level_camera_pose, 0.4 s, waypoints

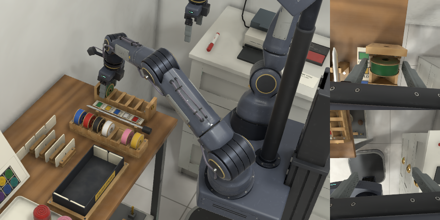R 185 1122 1638, 0 100 0, 38 0 93, 110. L -114 1351 1556, -13 99 6, 45 0 89, 70. Base. Camera 1407, 5 68 73, 100 -7 0
R546781660500600500538500593110 L471838639487599506545500589070 B500500500

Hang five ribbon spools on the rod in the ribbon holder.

L472833638487599507544500590070
